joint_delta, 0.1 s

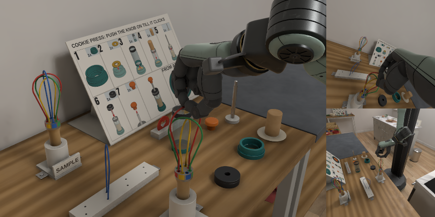R joints -41 18 104 -51 -98 63, 602 230 263, 28 -9 -96, 74 -62 27, 0, tips 22 48 128, 25 64 131, 8 53 80, -13 50 72. Torso joints 834. Camera 398 775 567, 37 -80 -46, -91 -42 0

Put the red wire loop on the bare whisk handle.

R499496493501506508500t501502499i500497498m500500500r500500501
